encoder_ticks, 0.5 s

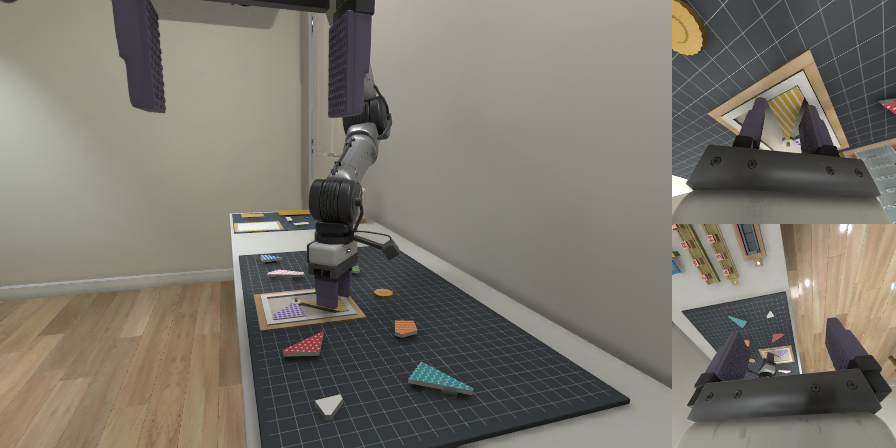R joints 55 -7 -51 53 37 -96 44, 600 50 338, 0 0 -100, 0 -100 0, 94. L joints -17 22 -30 95 10 -69 80, 211 211 36, 0 0 -100, 74 -67 0, 43. Torso joints 711. Base. Camera 821 32 314, -93 28 -22, 28 96 1
2671,1967,1465,2647,2463,956,2549,94,1849,2301,1706,3131,2159,1262,2959,43,711,0,0,2048

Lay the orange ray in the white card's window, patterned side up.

2671,1967,1465,2648,2463,956,2549,94,1949,2405,1627,3141,2272,1250,2690,46,711,0,0,2048
